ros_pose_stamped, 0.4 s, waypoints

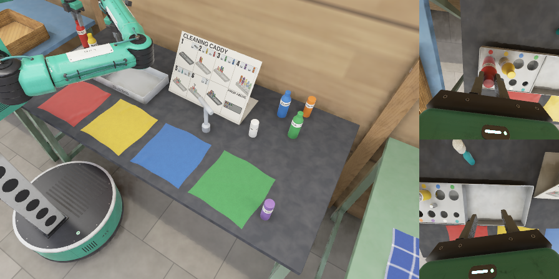R 636 -110 223, 8 2 -100, 22 -98 0, 56. L 656 240 197, -1 1 -100, -5 -100 -1, 25. Base. Camera -149 -1100 1008, 51 33 -79, 54 -84 0
right_pose: {position: {x: 0.6358, y: -0.1102, z: 0.2228}, orientation: {x: -0.993, y: -0.111, z: -0.043, w: 0.004}}
right_gripper: {position: 0.0557}
left_pose: {position: {x: 0.6558, y: 0.2398, z: 0.1971}, orientation: {x: -1.000, y: 0.024, z: 0.005, w: 0.007}}
left_gripper: {position: 0.0250}
base: {forward: 0.0000, left: 0.0000, turn_left: 0.000}

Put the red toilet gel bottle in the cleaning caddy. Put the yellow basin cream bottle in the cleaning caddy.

right_pose: {position: {x: 0.6358, y: -0.1104, z: 0.2229}, orientation: {x: -0.993, y: -0.111, z: -0.043, w: 0.004}}
left_pose: {position: {x: 0.6550, y: 0.2370, z: 0.1902}, orientation: {x: -1.000, y: 0.024, z: 0.006, w: 0.007}}
left_gripper: {position: 0.0004}
base: {forward: 0.0000, left: 0.0002, turn_left: 0.000}
